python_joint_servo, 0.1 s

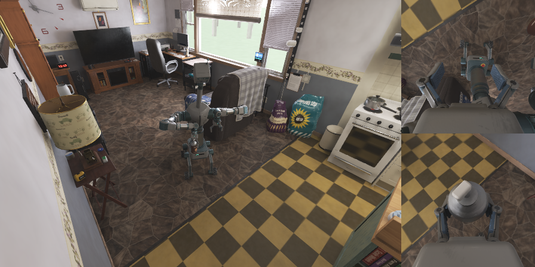R joints 131 32 -106 139 -127 99 -60, 512 -127 787, 75 -18 -64, -23 -97 0, 60. L joints 142 39 -89 116 -60 97 -101, 436 120 896, 0 0 -100, 0 -100 0, 96. Torso joints 98. Base. Camera 1935 -340 1993, -80 16 -59, 19 98 0
right.servo_j([2.291, 0.561, -1.849, 2.428, -2.216, 1.735, -1.054])
right.gripper.move(0.060)
left.servo_j([2.477, 0.680, -1.556, 2.020, -1.053, 1.696, -1.765])
left.gripper.move(0.096)
torso.move(0.098)
base.move(0.000, 0.000, 0.000)

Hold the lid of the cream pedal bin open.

right.servo_j([2.291, 0.557, -1.848, 2.426, -2.214, 1.736, -1.054])
right.gripper.move(0.051)
left.servo_j([2.476, 0.684, -1.556, 2.021, -1.054, 1.696, -1.767])
base.move(0.015, 0.036, 0.039)
